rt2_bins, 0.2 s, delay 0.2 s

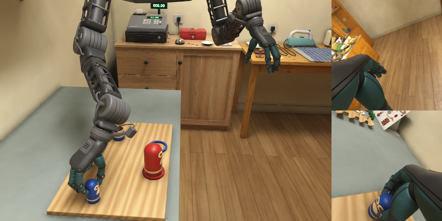R 539 -531 875, 2 0 -100, 22 -97 0, 31, tips 15 24 124, 24 69 125, 6 70 125, -10 43 56. L 490 146 1104, 0 0 -100, -100 0 0, 96, tips 15 12 123, 21 -106 124, 4 -106 125, -13 -107 122. Base. Camera 1117 -647 1405, -75 47 -47, 52 85 1

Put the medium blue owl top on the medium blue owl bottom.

0 128 129 131 128 129 128 153 127 125 128 128 133 128 128 133 128 128 128 128 128 128 128 128 128 128 0 128 128 128 128 128 128 128 128 128 128 128 128 128 128 128
